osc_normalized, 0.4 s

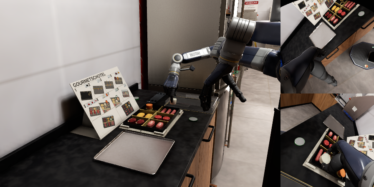R 362 -360 95, -1 0 -100, 48 88 0, 21, tips 15 22 124, 15 70 125, 6 45 63, -10 42 56, -22 42 51. L 303 185 272, -30 22 -93, -76 53 37, 96, tips 15 12 123, 21 -106 124, 4 -106 125, -13 -107 122, -28 -104 102. Base. Camera 624 888 549, -5 -95 -31, -100 7 -3

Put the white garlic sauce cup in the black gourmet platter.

[0.437, -0.042, -0.004, 0.001, 0.008, -0.700, 0.89, 0.000, 0.000, 0.000, 0.000, 0.000, 0.000, 0.000, 0.000, 0.000, 0.000, 0.000, 0.000, 0.000, 0.000, 0.000, 0.000, 0.000, 0.000, 0.000, 0.000, 0.000, -1.00, 0.000, 0.000, 0.000, 0.000, 0.000, 0.000, 0.000, 0.000, 0.000, 0.000, 0.000, 0.000, 0.000, 0.000, 0.000, 0.000, 0.000, 0.000]
